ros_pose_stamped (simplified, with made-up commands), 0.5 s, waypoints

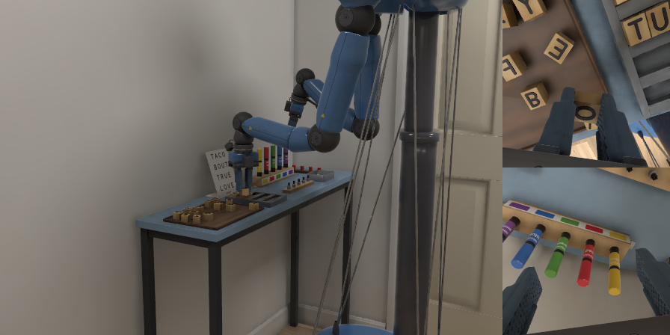R 372 -357 224, 29 -14 -95, -13 97 -19, 94. L 459 47 76, 0 0 -100, -77 -63 0, 25. Base. Camera -67 2035 531, 24 -95 -18, -97 -24 0
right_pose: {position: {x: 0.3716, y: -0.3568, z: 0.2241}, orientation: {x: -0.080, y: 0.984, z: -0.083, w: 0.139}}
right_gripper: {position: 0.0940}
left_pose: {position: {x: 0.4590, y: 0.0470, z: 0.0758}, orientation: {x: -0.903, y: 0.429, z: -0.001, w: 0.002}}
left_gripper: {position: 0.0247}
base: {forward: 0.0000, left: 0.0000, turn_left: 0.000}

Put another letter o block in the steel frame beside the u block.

right_pose: {position: {x: 0.3719, y: -0.3572, z: 0.2239}, orientation: {x: -0.080, y: 0.984, z: -0.083, w: 0.139}}
left_pose: {position: {x: 0.4599, y: -0.0551, z: 0.0786}, orientation: {x: -0.680, y: 0.733, z: 0.000, w: -0.001}}
left_gripper: {position: 0.0000}
